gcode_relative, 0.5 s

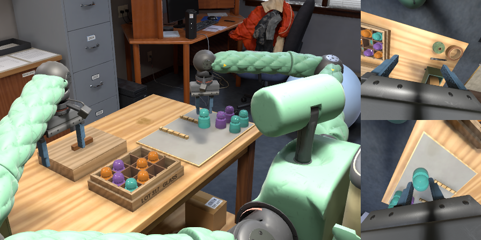R 612 -421 185, 0 -1 -100, 73 68 0, 40. L 610 276 326, 0 0 -100, 0 100 0, 110. Base. Camera -214 875 883, 53 -73 -43, -81 -58 -2

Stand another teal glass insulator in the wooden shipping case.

T1 G91 G1 X23.3 Y116.7 Z-0.3 A0.0 B0.0 C0.0 S0.0
T2 G91 G1 X0.1 Y0.5 Z-0.2
